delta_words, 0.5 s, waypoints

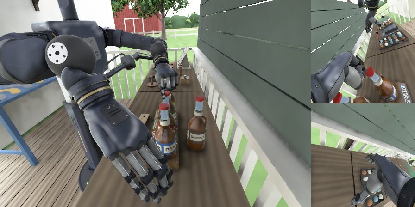R -51 236 191, 0 100 0, 76 0 -65, 96, tips 15 -26 115, 21 120 115, 4 120 116, -13 121 113, -28 116 93. L 18 251 514, 0 94 -34, -26 33 91, 0, tips 21 -44 80, 18 -47 124, 6 -43 74, -10 -40 66, -22 -39 60. Base. Camera 583, -3 48 88, 100 6 0

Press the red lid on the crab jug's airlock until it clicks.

R up 1 away 1 tipaway 0t500500500m500500500r500500500l500501499 L right 12 down 6 away 90 cw 15t500500500i500498500m500500500r500500500l500500500 B500500500
